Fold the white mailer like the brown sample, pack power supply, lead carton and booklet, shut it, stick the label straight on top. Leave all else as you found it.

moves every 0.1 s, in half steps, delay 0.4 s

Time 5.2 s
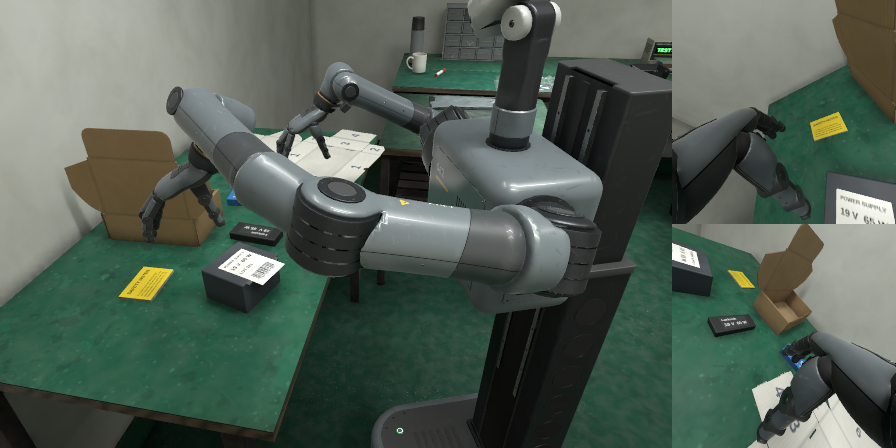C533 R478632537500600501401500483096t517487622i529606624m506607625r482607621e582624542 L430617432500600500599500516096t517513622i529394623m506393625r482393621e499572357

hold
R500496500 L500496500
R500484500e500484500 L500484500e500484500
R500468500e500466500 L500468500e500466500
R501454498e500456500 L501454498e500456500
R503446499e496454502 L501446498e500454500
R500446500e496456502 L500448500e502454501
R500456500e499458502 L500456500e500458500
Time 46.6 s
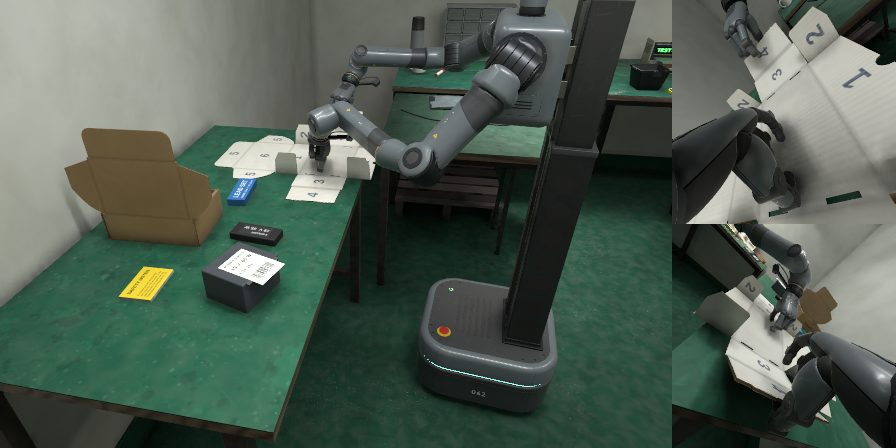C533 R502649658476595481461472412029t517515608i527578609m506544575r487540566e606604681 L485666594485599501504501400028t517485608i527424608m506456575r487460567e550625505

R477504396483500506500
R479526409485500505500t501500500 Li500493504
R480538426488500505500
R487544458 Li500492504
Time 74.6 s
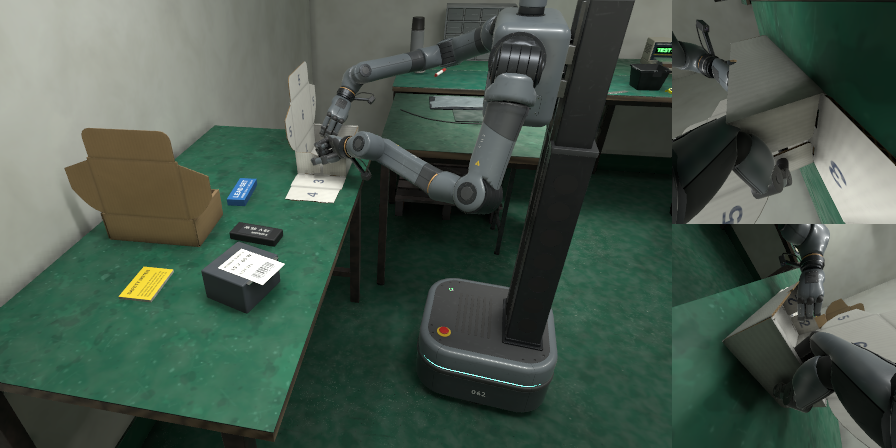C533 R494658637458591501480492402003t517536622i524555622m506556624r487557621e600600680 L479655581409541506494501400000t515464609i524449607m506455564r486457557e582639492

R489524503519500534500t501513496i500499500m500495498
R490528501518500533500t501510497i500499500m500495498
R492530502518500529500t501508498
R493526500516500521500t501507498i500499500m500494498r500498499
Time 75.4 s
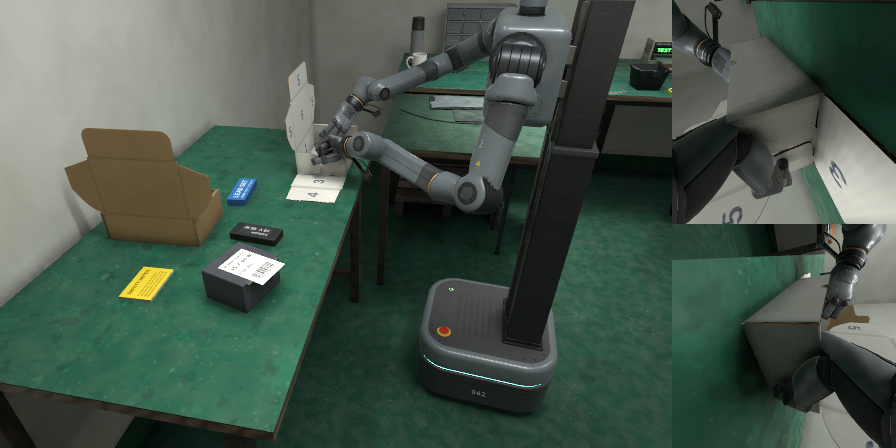C533 R492660637431570519480507402005t518535623i524557623m506556624r487556620e608605681 L479655581409540506494501400000t515464609i524449607m506455564r486457557e582639492

R497532505t500507498
Rm500498499
hold
R497528505t500505498
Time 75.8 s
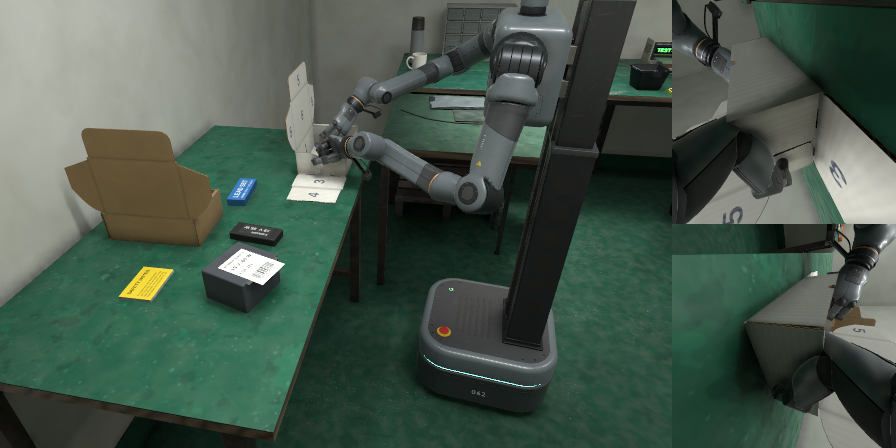C533 R491661637431569523480512403006t517534623i525558623m506555624r487556620e608607680 L480655581409540506494501400000t515464609i524449607m506455564r486457557e582639492

R496518507495500501500t500502500m500499500
R496506507487500495500t500499500m500501500
R493494508485502486500i500502500r500502500
R493486508487502483500t501499500i500503500m500502500r500503500
R495488504492500491500t500498500i500503500m500502500r500503500
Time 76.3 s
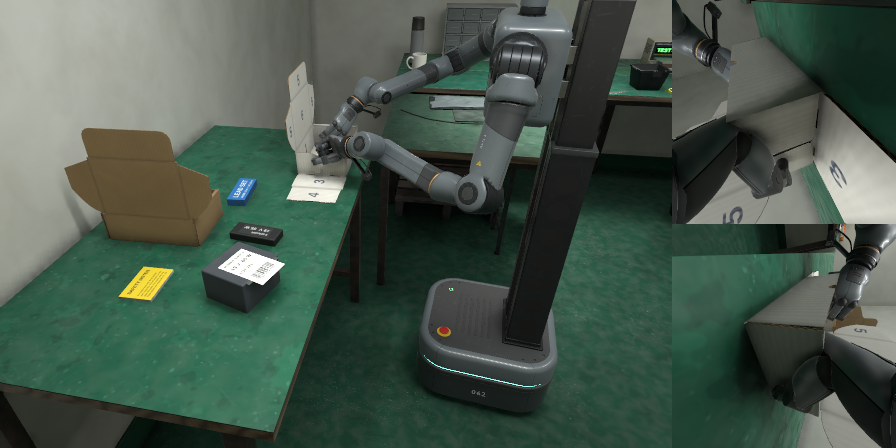C533 R492661637431569523480512403007t517533623i525558623m506555624r487556620e608607680 L480655581409540506494501400000t515464609i524449607m506455564r486457557e583639492

Rt500494500i501506501m500507500r499507500
Rt500492500i501510501m500514499r499510501
Rm500511500r499510501
R498502499498500499500i500504501
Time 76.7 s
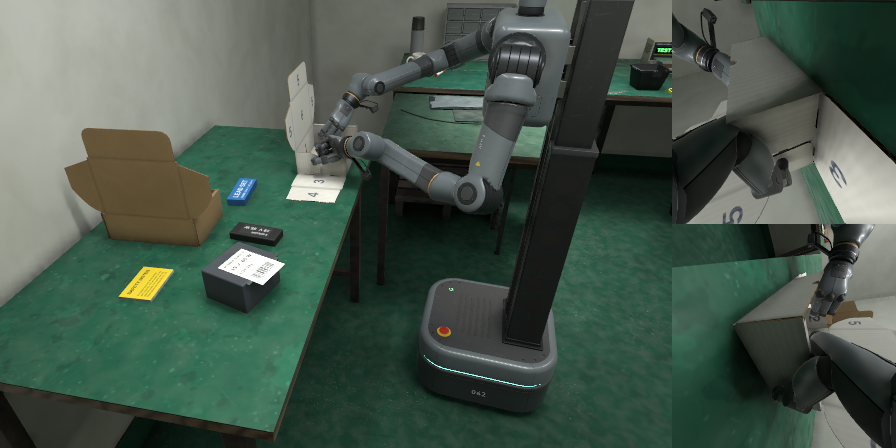C533 R491659637440578516480505402011t517532623i525560623m506558625r486559620e605602681 L479655581409540506494501400000t515464609i524449607m506455564r486457557e583639492

Rt500498501i500501501
R496498500497500494500t500494501i500504501m500504500r500505500 L496502500497502501500t502488493i500508495
R488492500492500482500t500489500i501510500m500510500r499510500 L497496501497502494500t499500500i500501500
R482490503488502472500t500488500i501512500m500512500r499512500 L497492501497502485500t500501500i500499500
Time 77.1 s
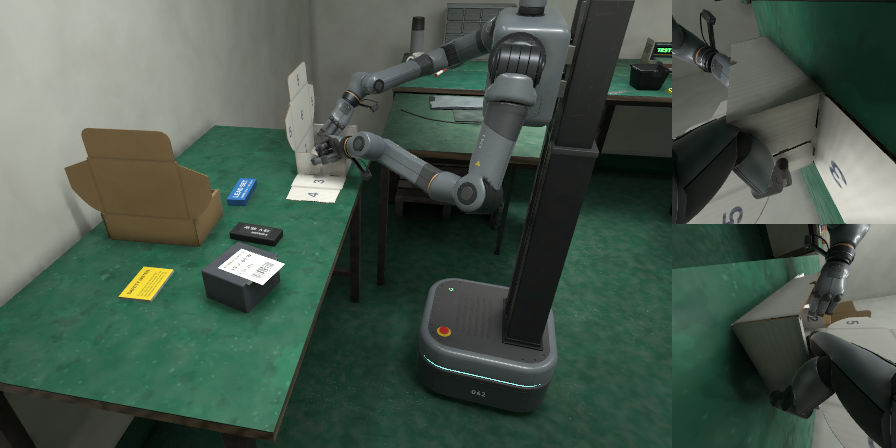C533 R491659638440578516480504402029t517525623i526570624m506570624r485569621e605601682 L479655581409540506494501400000t515464609i524449607m506455564r486457557e583639492

R481490512489506468500i501509500r499509500 L497492501497500473500t500502500i500498500e455480486
R485494510493508468500 L497492501499500467500t500502500i500498500e447476488
R490500494497506473500t500498500 L502492501498500464500t500503500i500497500e446472489
R493508480499506478500 L504490500496500463500t501507499i501491501m500501504r500501504e448470490
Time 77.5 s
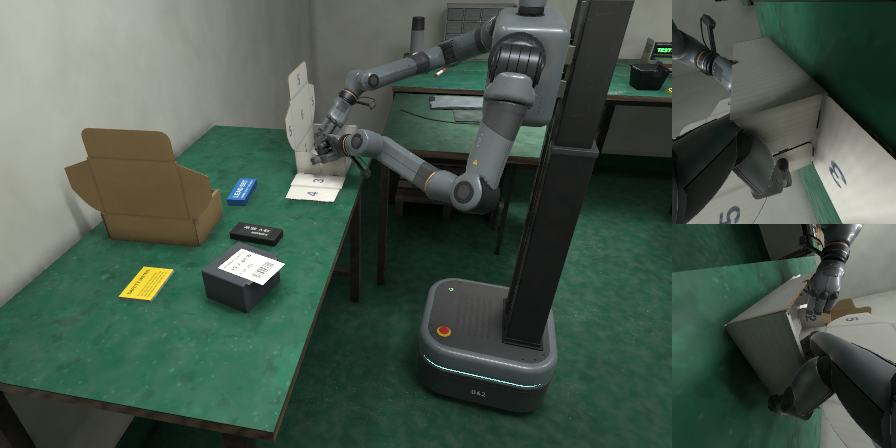C533 R490658638447584512480502402044t517517624i526577625m506577625r485577621e602600681 L479654581411545506493501400000t515465610i524449607m506455564r486457557e580638491

R494512474501506482500 L507486500497500461500t502509500i501487501m500501507r500502506e452472495
R497516477502504485500 L511478497497500461500t502507500i501489501m500501507r500502507
R498516487502502489500 L514468499499502462500t502503499m500500506r500501505
R499518495502500492500 L516456500498502464500t501500498i500498501m500500504r500501504
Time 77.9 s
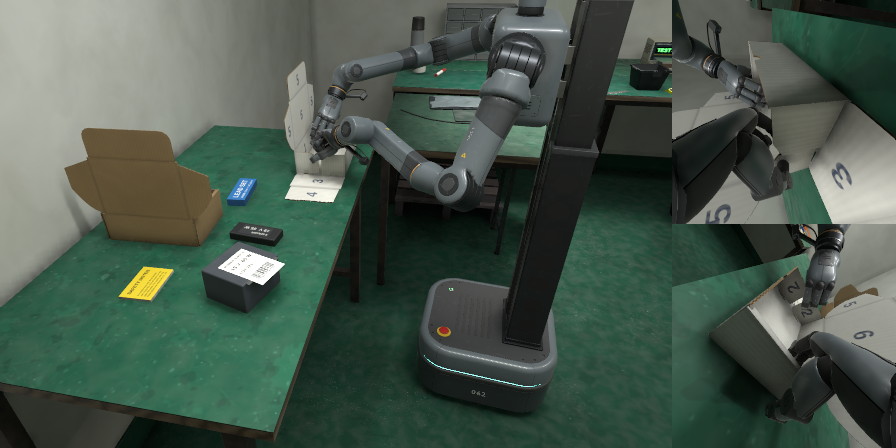C533 R488658638467594510476502403056t517510624i527583625m506583625r484583621e592597677 L480653581425565505494501400001t515468610i525446607m506455564r486457557e570633488

R498520499 L519446499497500466500m500499503
R501520498 L508448475499498469500t500505500i501494501
Rr500501500 L490464434505498475500t500510500i501489500m500500501r500500501
R500520500 L477484404509496477500
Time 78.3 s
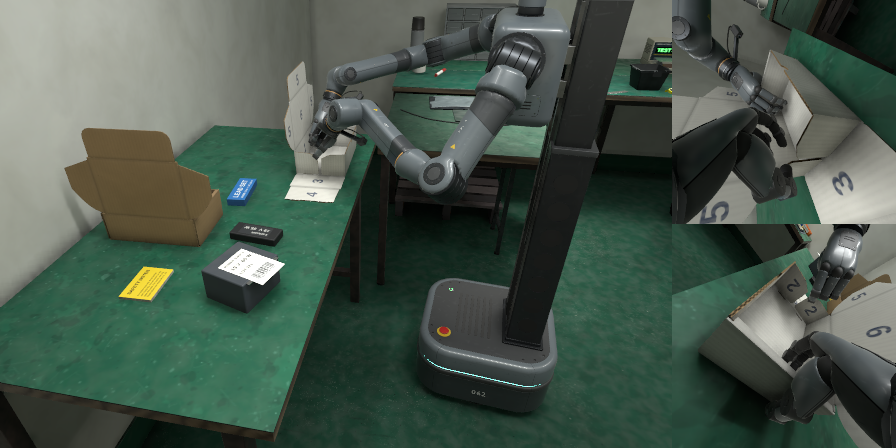C533 R487661634477597512473505404057t517510624i527583625m506584625r484583621e586597672 L484647581448585504493500400014t517475608i526433608m506457573r487459565e558625488

L473500392509496480500e524488451
Rt500501500i500501500 L472522396509496480500e527496462
L472550409509496480500
Rt500502500 L469572422507496481500
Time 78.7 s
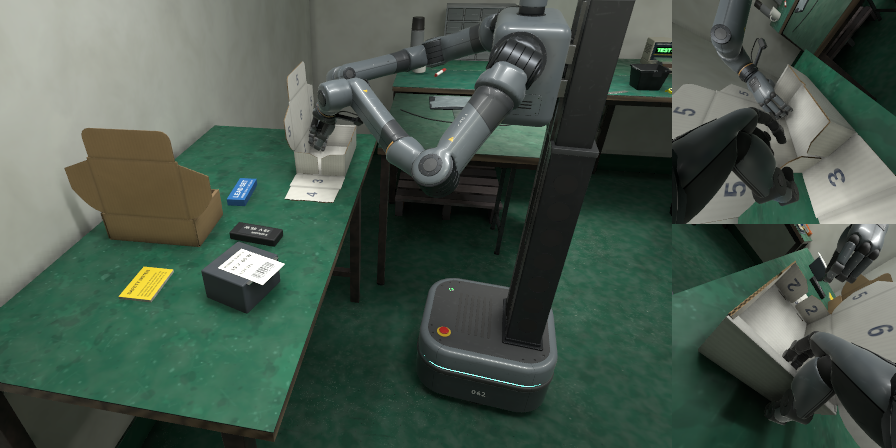C533 R487661634477597511474505404057t517509624i527583625m506584625r484583621e586597672 L485639572464593505494503400024t517481608i526426609m506456575r487460566e554621485

Rr500502500 L470582429507496481500
L477566447506496485500
Ri500502500 L489534475
L496510495
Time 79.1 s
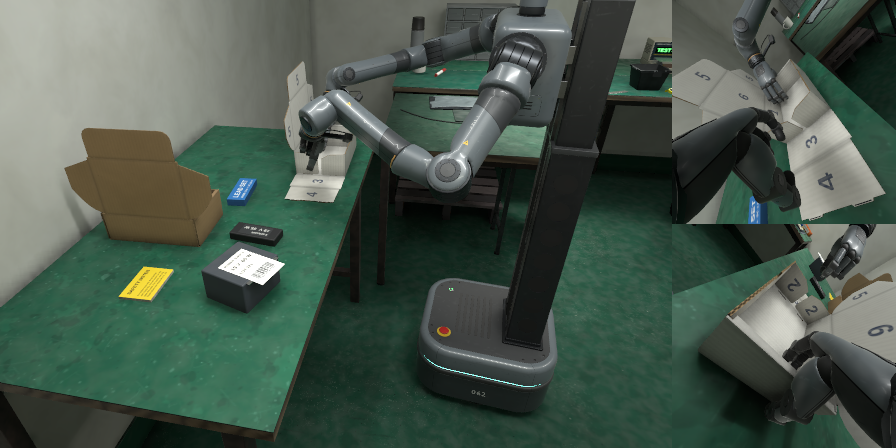C533 R487661634477597511474505404057t517509624i527583625m506584625r484583621e586597672 L480646551477597511498511401029t517484608i527422609m506456575r487460567e560620476

hold
hold
Rt500502500
hold
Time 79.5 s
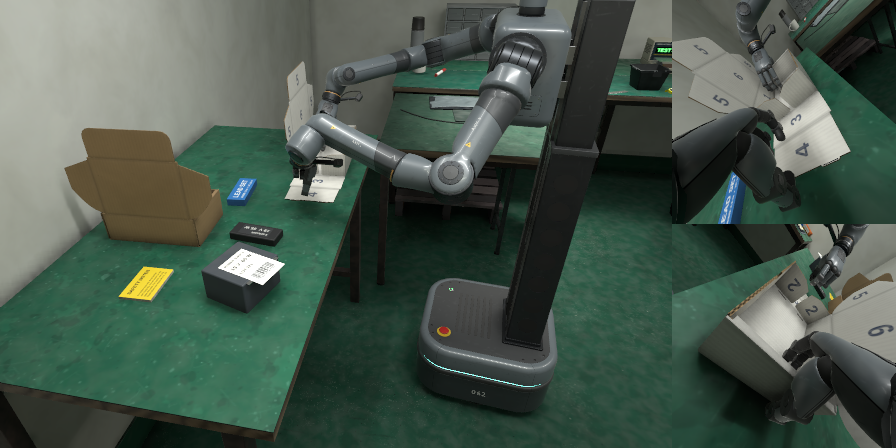C533 R487661634477597511474505404057t517510624i527583624m506584625r484584621e586597672 L477656542485598515501515401029t517484608i527422609m506456575r487460567e561620476

L495504501
L493504500
Ri500502501 L495504501
hold
hold
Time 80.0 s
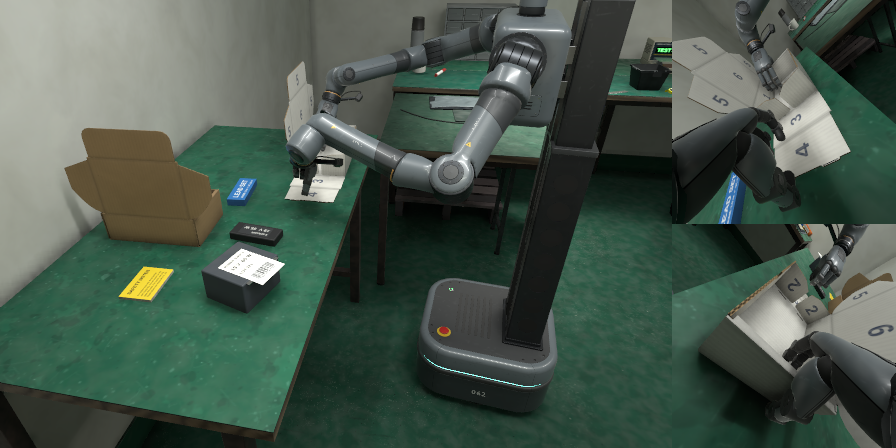C533 R487661634477597511474505404057t517510623i527583624m506584625r484584621e586597672 L477656542485598514501514401029t517484608i527422609m506456575r487460567e561620476

L498534503
Rt500501500 L500564507500498500500
Ri500503500 L500560507
L499536506
L499516509
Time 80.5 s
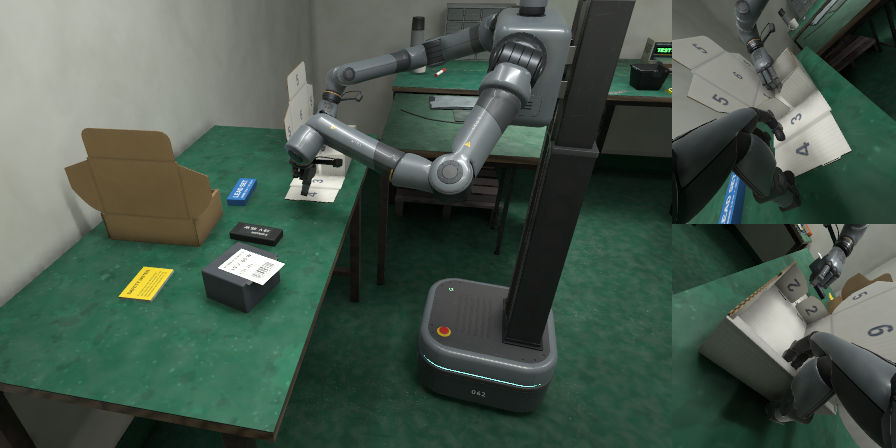C533 R487661634477597511474505404056t517510623i527583625m506584625r484584621e586597672 L476657542485598514501514401029t517484608i527422609m506456575r487460567e561620476

L502512517
Rt499500500 L501512519
Ri500504500 L502508517502500497500
L501492514505500499500
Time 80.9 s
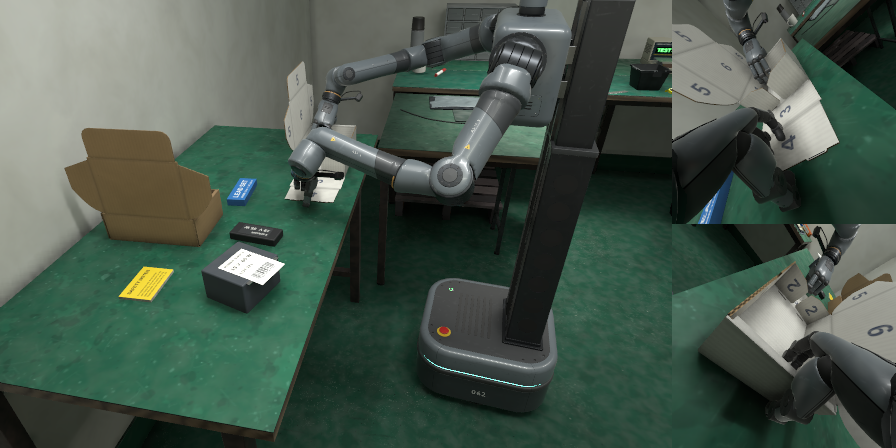C533 R487661634477597511474505404056t517511623i527583625m506584625r484584621e586597672 L477666543484598514502514401029t517485608i527422609m506456575r487460567e562623478

L500474512510500499500
Rt500500501 L500460516510500499500t502499500
L502456524507500500500t502498499
Ri500505500 L505454535505500499500t502497499
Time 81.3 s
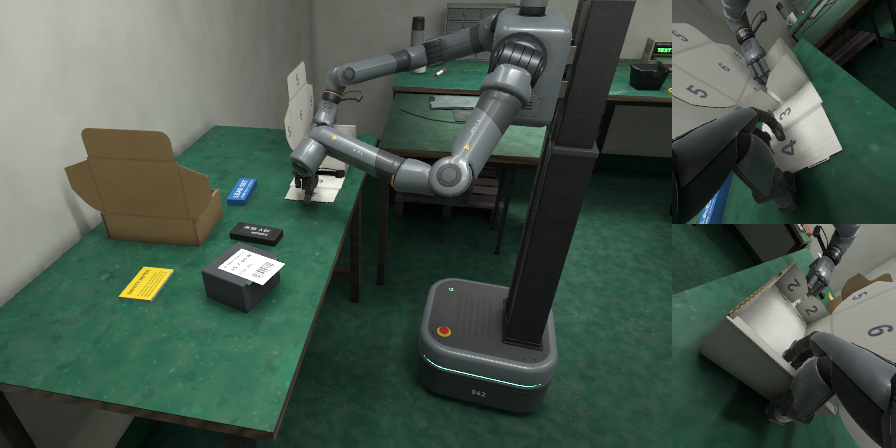C533 R487661634477597511474505404056t516510623i527583625m506584625r484584621e586597672 L477666546484598513502513401029t516485608i527422609m506456575r487460567e562623479

Rt501502500 L505458535505500499500t502495498
Ri500499500m500499500r500496500 L499480509
R501520498t501506500i500496500m500498500r501494500 L493506475501500498500t503494497
R501520498 L489536459497500498500
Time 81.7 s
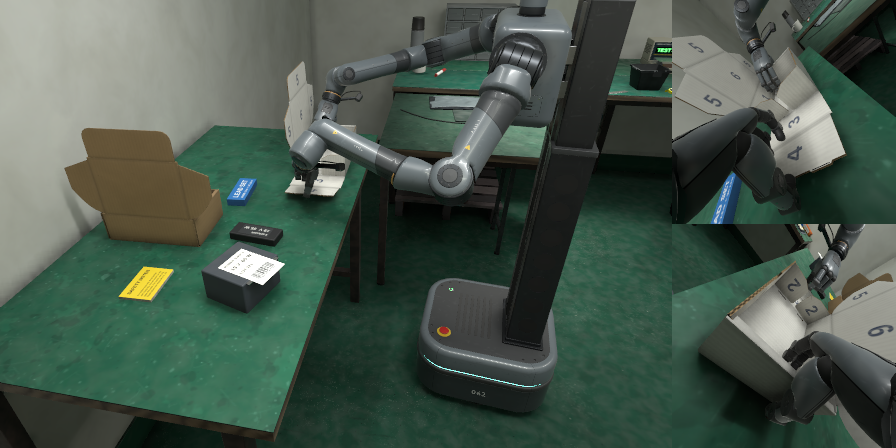C533 R487661634477597511474505404058t516508624i527583625m506584625r484584621e586597672 L478659548484597518502518402032t516488609i527422609m506456575r487460567e562623478

L492558465496500500500
Rt500502500i500497500 L495562488t500501500
Rt500501500i500498500r500499500 L499552509t499503501
R501520498t500499500m500501500 L500522523503498499500
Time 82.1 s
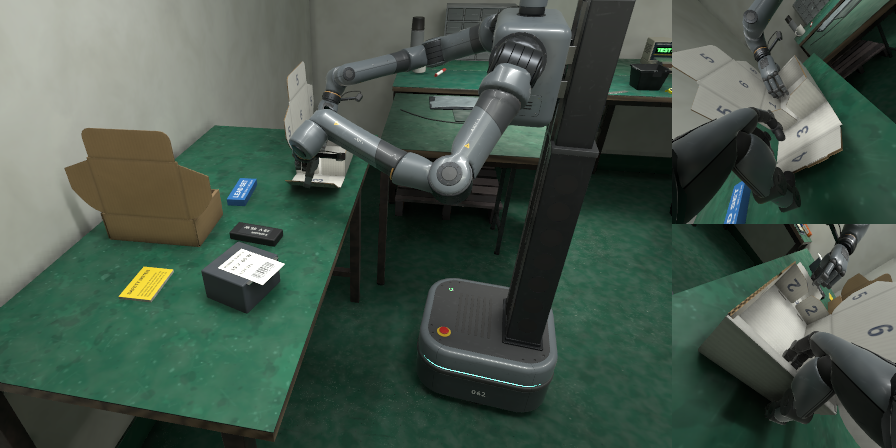C533 R487661634477597511474504404056t517510624i527583625m506582625r484580621e586597672 L477655547485597519502519402027t518483607i527422609m506456575r487460567e562622477

Ri500499500 L504492533507498500500t499502501
Rt500499500 L504462537510500499500
R500520500 L506438545512502500500
Rt501501500 L509424561513502501500t501496499
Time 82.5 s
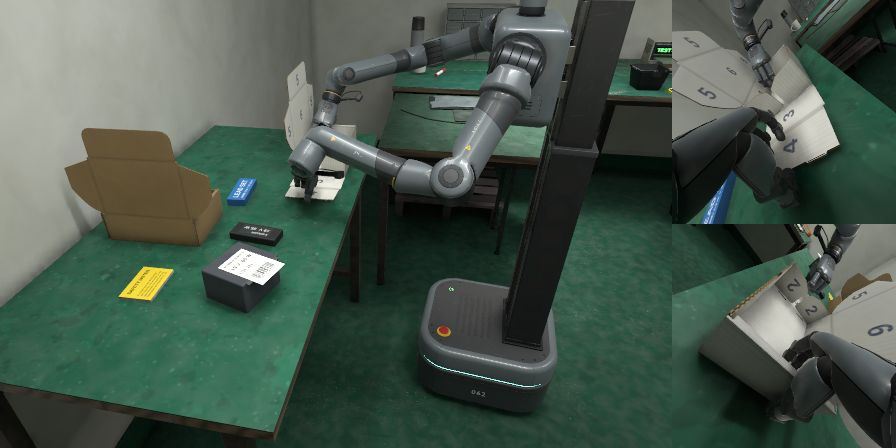C533 R487661634478597511474504404055t517511624i527583625m506582625r485578621e586597672 L477666545485597518502518402028t518484607i527422609m506456575r487460567e563624479

R500520500 L511424576514502499500t501495499
R502520501t500501500i500501500 L513430586515502497500t502495499
L513432586517500498500t502497499
R502520501503502499500m500501500 L513440589518498501500
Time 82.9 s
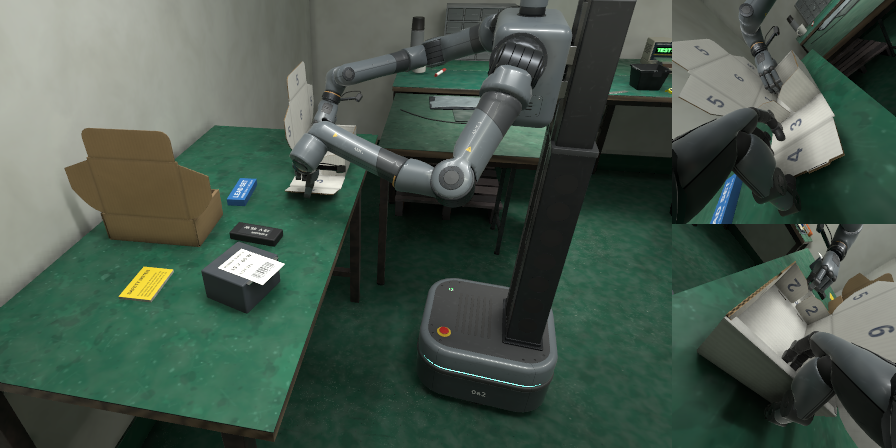C533 R487661633478597511474505404058t516507623i527581625m506583625r485578621e585597672 L478658549484596522503523403033t516489609i527422609m506456575r487460567e563624479

R500520500 L516456592518498501500
L517478602519500499500
R500520500 L518500605519500499500
L514522591516500500500
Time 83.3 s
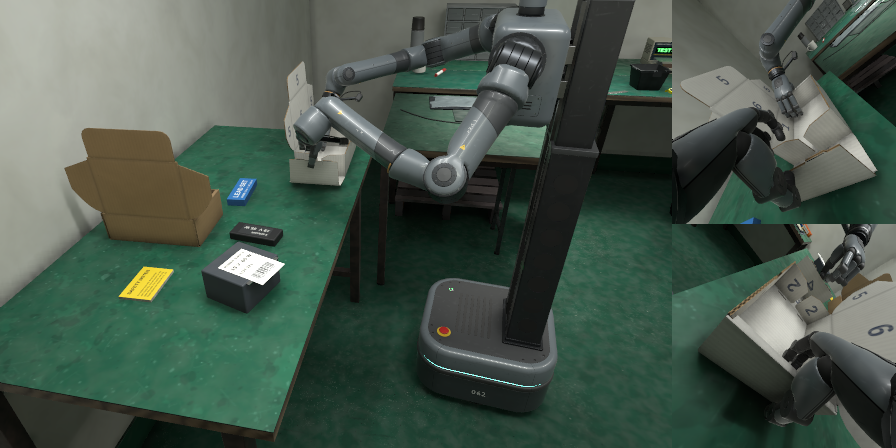C533 R487662634478597511474505404059t517507623i527583624m506583625r485578621e586598672 L481642566485593533502533406028t517484608i527422609m506456575r487460567e559624483

L512536572512500500500t500501501
L505542542
L500536512503500502500t500502501
L494500478507500500500
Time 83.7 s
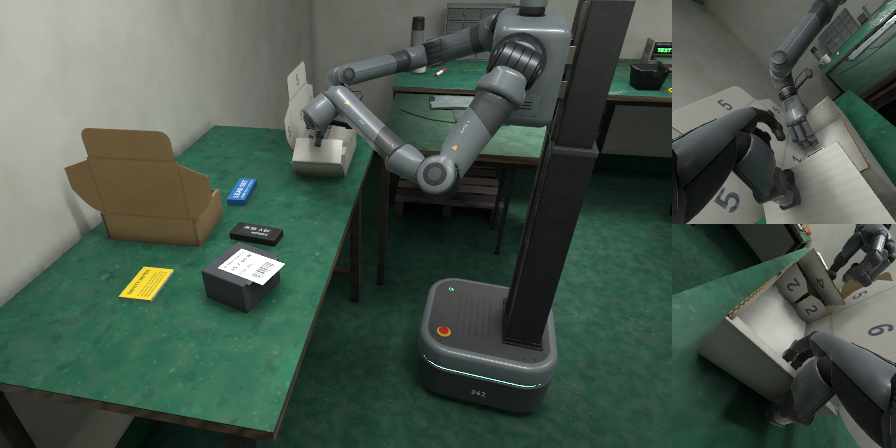C533 R487662634478597511473505404059t516507623i527582624m506583625r485578621e586598672 L485635587484588545502545411027t518483607i527422609m506456575r487460567e558627492

L487460451512500500500
L483450425516500500500
R502520501 L480460412519500499500t500501500e525502466
L478476402519500499500
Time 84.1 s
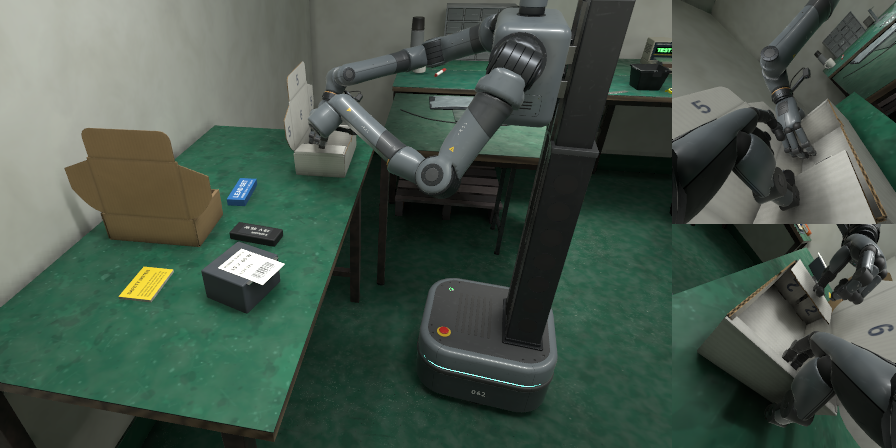C533 R487662634478597511473505404059t516507623i527582624m506583625r485578621e586598672 L487642597484585550501551414028t517484608i527422609m506456575r487460567e560630497

L479486397516500500500
L479492405504500500500
L481496417489500498500
L481498429482500499500t500499500
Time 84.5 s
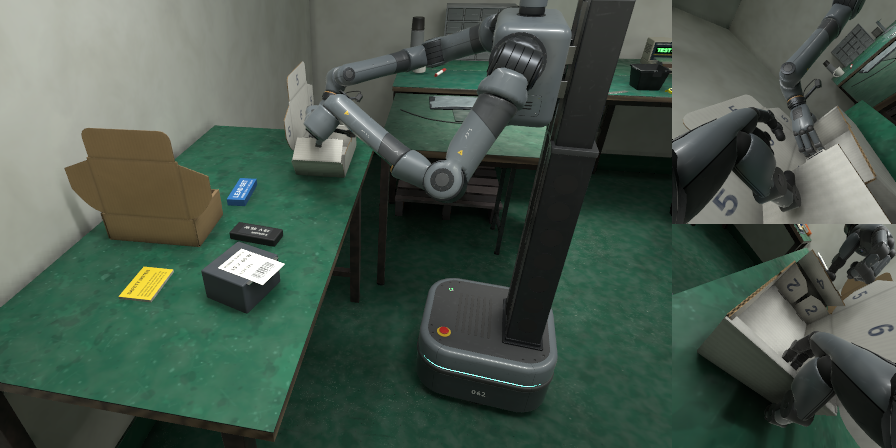C533 R487662633478597511473505404059t516507623i527582624m506583625r485578621e586598672 L485633583484580558502559419029t517485608i527422609m506456575r487460567e563630491

L482496439482500499500
L488498461489500498500
hold
L497504501498500499500
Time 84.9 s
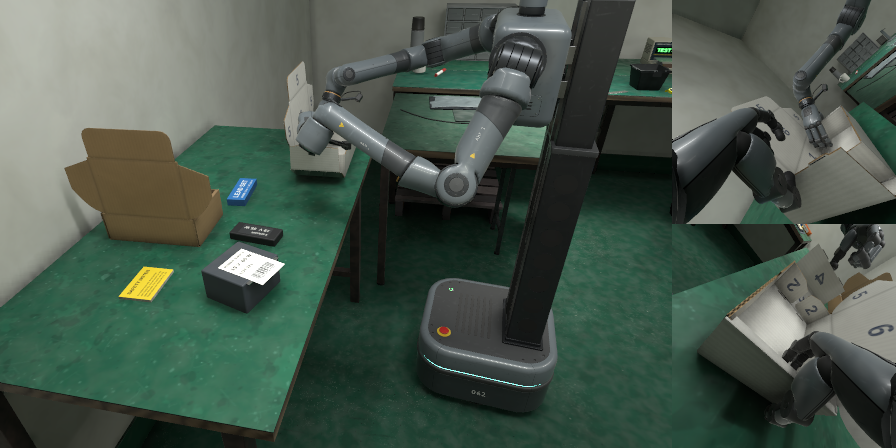C533 R487662633478597511473505404059t516507623i527582624m506583625r485578621e586598672 L481630563483578561502562421030t517485608i527422609m506456575r487460567e566628483

hold
hold
Lt500502503i500497505m500500504r500500501
Lt499509511i501488513m500497520r500501513
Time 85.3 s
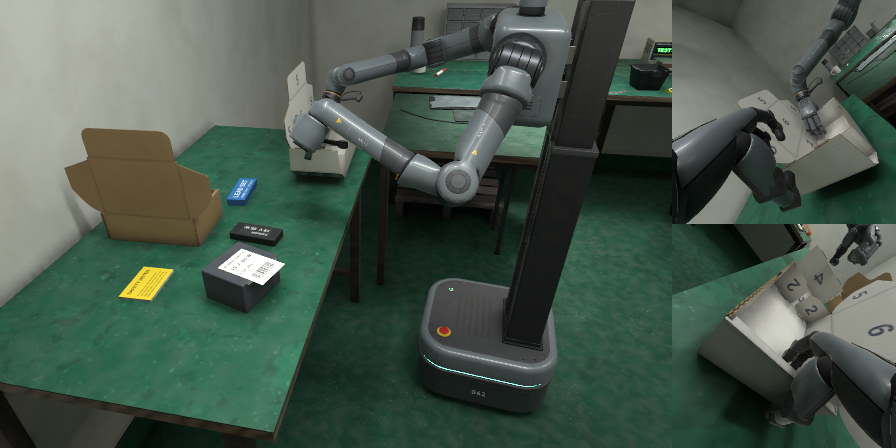C533 R487662633478597511473505404059t516507623i527582624m506583625r485578621e586598672 L479630554484582554502555417029t517485608i527422609m506456575r487460567e565625479

Lt499519514i502478514m500475541r500487540
Lt500524510i502477508m500445543r497456552
Lm500447527r495440539
Lm500462508r496452514
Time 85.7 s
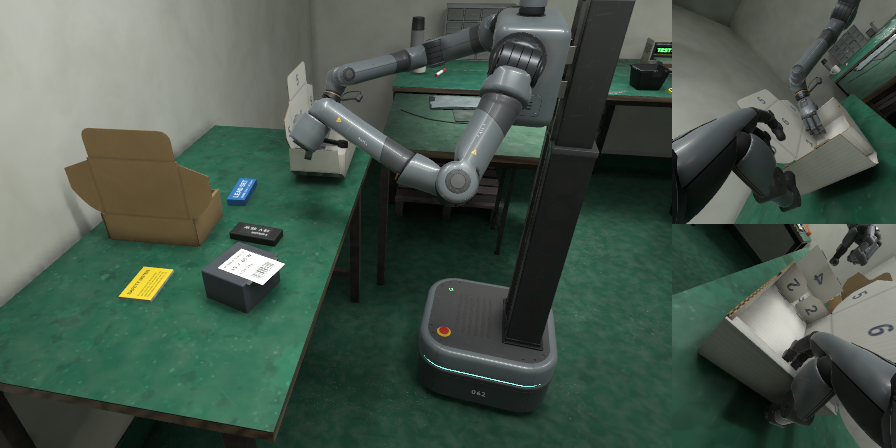C533 R487662634478597511473505404059t516507623i527582624m506583625r485578621e586598672 L479630555484583554502555416034t517487612i527417616m506457582r487461570e564625479

Lt500504499i500499500m500483500r498475500
Lr499487497
L498502499t500498500i499507501m500503499r500498498
L503502488502500501500t500492502i499512502m500510500r501507499
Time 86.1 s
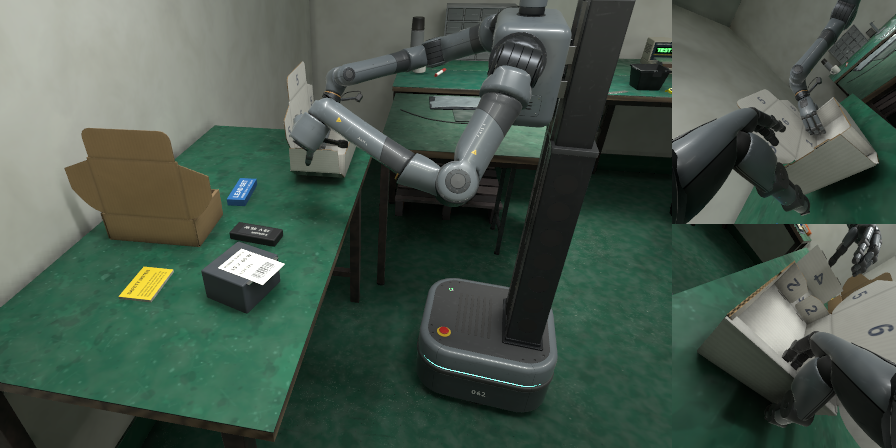C533 R487662634478597511473505404059t516507623i527582624m506583625r485578621e586598672 L479630555484583554502555416095t517510623i529394624m506405625r484412624e564625479

L507502476504498500500t500488502i499511501m500512500r501512500
L504504477504496500500t500486501i499506499m500512500r501512500
L498506483503496502500t500488500m500512500r501512500
L495506485503496502500t500491499i500505498m500512500r501512500
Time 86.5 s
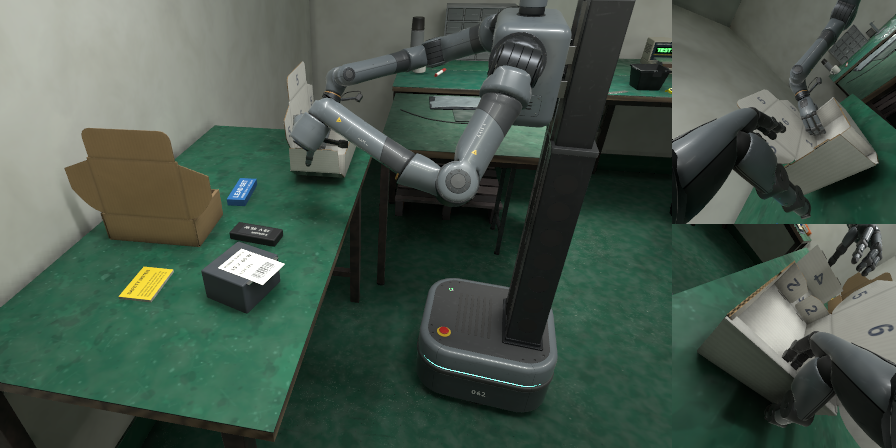C533 R487662634478597511473505404059t516507623i527582624m506583625r485578621e586598672 L480630554483582554502555417092t517509623i528403626m506399624r483399621e565625479

L494508487504496500500t500490499i499508499m500512500r501512500
L494508487504498500500t500489500i499510500m500512500r501512500
L495508485504498500500t500488500i499512500m500512500r501512500
L495508485503496502500t500490500i499512500m500512500r501512500
